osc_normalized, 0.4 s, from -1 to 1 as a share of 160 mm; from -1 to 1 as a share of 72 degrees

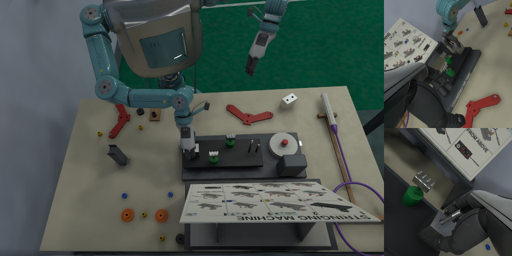R 622 -28 123, -2 0 -100, 95 -31 -2, 31, tips 15 24 124, 24 70 125, 7 70 125. L 427 299 264, 0 0 -100, -73 68 0, 50, tips 15 -14 124, 23 -79 125, 6 -79 125. Base. Camera 990 -58 972, -47 6 -88, 29 95 -9

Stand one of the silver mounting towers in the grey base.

[0.002, 0.001, -0.008, 0.000, 0.000, 0.000, 0.22, -0.007, -0.121, 0.026, 0.007, 0.071, 0.012, 0.001, 0.066, 0.018, 0.000, 0.000, 0.000, 0.000, 0.000, 0.000, -0.03, 0.000, 0.000, 0.000, 0.000, 0.000, 0.000, 0.000, 0.000, 0.000, 0.000, 0.000, 0.000]
